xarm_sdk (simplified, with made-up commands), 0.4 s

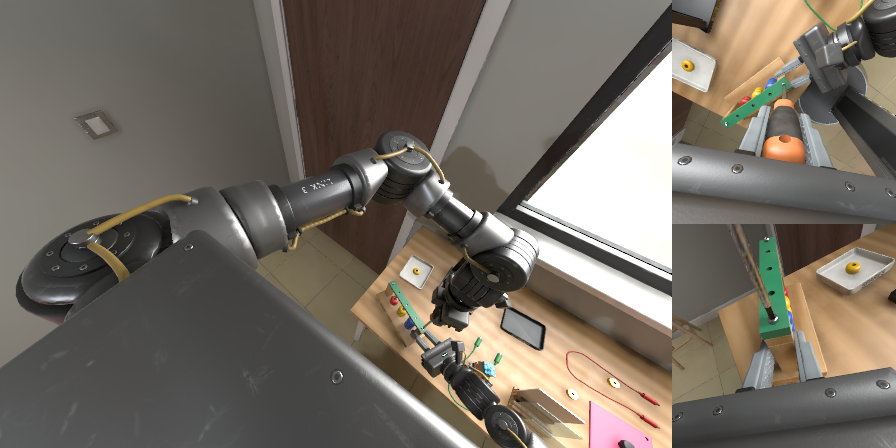R 413 -72 73, 43 77 -47, 87 -49 0, 24. L 414 -71 263, 0 0 -100, -97 -23 0, 33. Base. Camera 110 44 871, 50 36 -78, 59 -81 0
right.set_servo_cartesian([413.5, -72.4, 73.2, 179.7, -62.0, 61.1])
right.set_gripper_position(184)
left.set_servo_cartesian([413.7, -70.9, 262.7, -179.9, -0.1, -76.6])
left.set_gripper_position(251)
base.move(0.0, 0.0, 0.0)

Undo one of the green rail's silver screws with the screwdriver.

right.set_servo_cartesian([413.6, -72.4, 73.2, 179.6, -62.1, 61.3])
right.set_gripper_position(137)
left.set_servo_cartesian([413.6, -70.9, 255.6, -180.2, -0.1, -27.2])
left.set_gripper_position(0)
